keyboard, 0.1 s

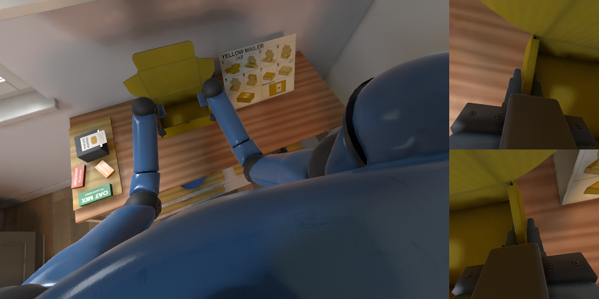R -79 710 558, -16 89 43, 94 0 34, 13. L -306 709 480, -17 88 44, 94 1 34, 13. Base. Camera 892, 0 91 41, 100 0 0

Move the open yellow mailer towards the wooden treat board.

R> x9 L> x9 B -6 22 0.4
